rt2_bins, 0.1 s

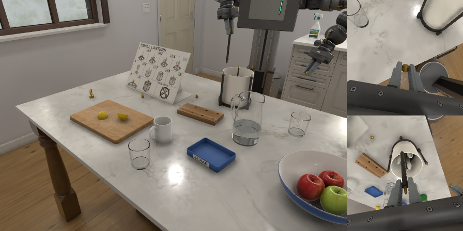R 517 -125 373, 20 27 -94, -81 58 0, 14. L 485 295 200, 29 -38 -88, -79 -61 0, 16. Base. Camera 1889 206 622, -79 -38 -48, -44 90 0

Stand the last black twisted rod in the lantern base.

0 127 128 113 128 128 128 255 136 134 125 128 128 128 255 128 128 128
